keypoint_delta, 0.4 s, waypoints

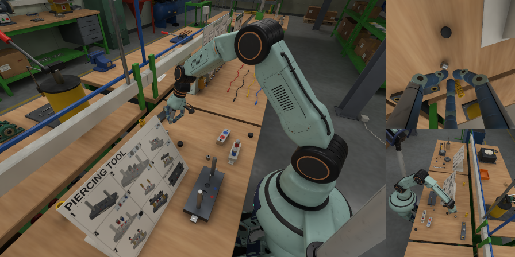R -87 580 717, -27 96 -7, -89 -28 -36, 11, tips 0 -14 146, 12 7 147, -12 7 147. Base. Camera 704, 2 66 75, 100 -4 0

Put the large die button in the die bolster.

R514514509478495476466484506t500498500i502501500m498501500 B500500500
